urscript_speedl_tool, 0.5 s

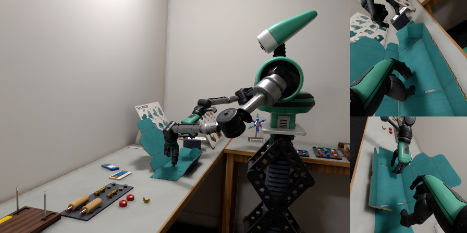R 94 360 1790, -6 100 -5, -77 -8 -64, 39, tips 15 10 114, 15 84 115, 7 44 74, -10 40 66, -21 39 60. L 16 459 1616, 1 100 3, -8 3 -100, 24, tips 16 -29 123, 23 -69 124, 6 -69 124, -10 -40 65, -21 -39 58. Base. Camera 1292, 1 14 99, 100 -5 0

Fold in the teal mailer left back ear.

speedl(in_tool([0.061, 0.110, 0.115, 0.11, -0.08, 0.07]), a=5) # right
rq_move(151) # right
set_thumb([0.000, 0.000, 0.000]) # right
set_index([0.000, 0.000, 0.000]) # right
set_middle([0.000, 0.000, 0.000]) # right
set_ring([0.000, 0.000, 0.000]) # right
set_little([0.000, 0.000, 0.000]) # right
speedl(in_tool([-0.045, 0.156, -0.018, 0.17, -0.01, -0.93]), a=5) # left
rq_move(159) # left
set_thumb([-0.001, 0.015, 0.004]) # left
set_index([0.001, -0.006, 0.002]) # left
set_middle([0.001, -0.007, 0.003]) # left
set_ring([0.000, 0.000, 0.003]) # left
set_little([0.001, 0.001, 0.002]) # left
set_base([0.000, 0.000, 0.000])
